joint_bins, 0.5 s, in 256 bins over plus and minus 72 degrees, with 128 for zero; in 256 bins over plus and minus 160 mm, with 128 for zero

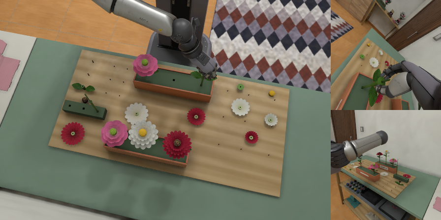R joints 107 14 72 102 -92 -39 25, 430 165 960, 0 0 -100, 38 92 0, 19, tips 13 22 105, 20 53 105, 5 54 106, -8 35 49. Torso joints 765. Base. Camera 887 141 1859, -31 -8 -95, -21 98 -1

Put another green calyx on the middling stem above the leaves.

128 128 128 128 128 128 128 255 127 87 122 128 170 121 127 167 122 126 156 161 128 128 128 128
